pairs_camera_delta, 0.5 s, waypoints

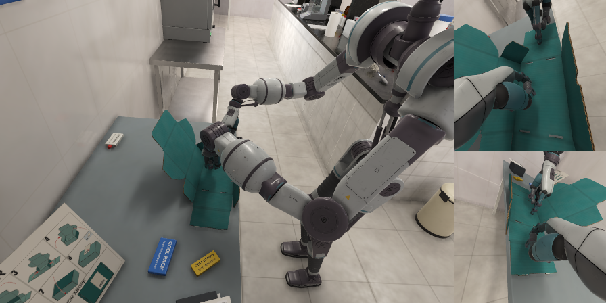R 6 -70 1313, -10 81 57, -51 45 -73, 0, tips 44 96 117, 40 136 149, 8 50 80. L -60 101 1070, 5 92 40, 40 35 -85, 0, tips 44 -96 117, 41 -136 150, 8 -50 80. Base. Camera 1575, 8 -77 -63

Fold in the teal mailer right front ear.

R: position x=+89 y=+3 z=+21 rotation rx=+5.1 ry=-8.0 rz=+10.0 thumb thumb_x=+0 thumb_y=+0 thumb_z=+0 index index_x=+0 index_y=+0 index_z=+0 middle middle_x=+0 middle_y=+0 middle_z=+0 | L: position x=+4 y=+20 z=+7 rotation rx=-5.6 ry=+1.1 rz=-1.8 thumb thumb_x=+0 thumb_y=+0 thumb_z=+0 index index_x=-1 index_y=+12 index_z=+3 middle middle_x=+0 middle_y=+0 middle_z=+0 | base forward=+0 left=+0 turn_left=+0.0
